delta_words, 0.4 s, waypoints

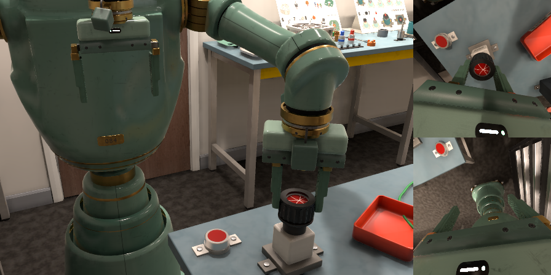R -150 214 658, 0 100 0, -96 0 -28, 110. L 136 339 508, 1 100 1, 98 0 -17, 51. Camera 453, 0 42 91, 100 0 0

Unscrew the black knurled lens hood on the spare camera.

R right 0 L left 1 down 1 away 1 tipnear 1 ccw 51 close 10
